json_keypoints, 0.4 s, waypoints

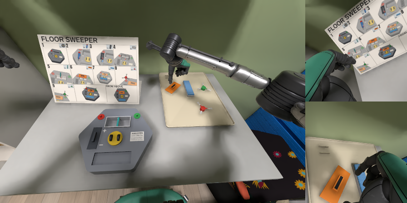R 626 -185 96, 1 -3 -100, 71 -70 3, 36, tips 15 11 124, 15 82 125, 6 44 74, -10 40 66, -21 39 60. L 420 315 284, 0 0 -100, -100 -1 0, 96, tips 15 12 123, 21 -106 124, 4 -106 125, -13 -107 122, -28 -104 102. Base. Head -7 37. Camera 170 -10 449, 65 -10 -75, -12 -99 2
{"right": {"points": [625.0, -181.0, 215.6, 605.9, -165.0, 94.8, 646.2, -204.4, 96.4], "thumb": [15.4, 11.5, 124.3], "index": [15.2, 82.1, 125.4], "middle": [6.5, 43.5, 74.0], "ring": [-9.7, 40.1, 66.3], "little": [-20.9, 38.8, 59.9]}, "left": {"points": [419.7, 315.4, 404.4, 361.7, 314.8, 284.4, 477.7, 315.8, 284.4], "thumb": [15.1, 12.0, 123.1], "index": [21.1, -105.7, 124.2], "middle": [4.0, -106.2, 125.3], "ring": [-12.5, -106.9, 121.5], "little": [-28.1, -104.4, 102.2]}, "base": [0.0, 0.0, 0.000], "head": [-0.120, 0.652]}

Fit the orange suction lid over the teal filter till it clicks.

{"right": {"points": [644.4, -194.3, 162.1, 628.1, -176.8, 41.2, 666.8, -217.5, 43.1], "thumb": [15.5, 11.5, 124.3], "index": [15.2, 82.3, 125.5], "middle": [6.5, 44.3, 74.1], "ring": [-9.7, 40.3, 66.5], "little": [-20.7, 38.8, 60.0]}, "left": {"points": [420.2, 315.2, 404.6, 362.2, 314.6, 284.6, 478.2, 315.6, 284.5]}, "base": [0.1, 0.0, 0.000]}
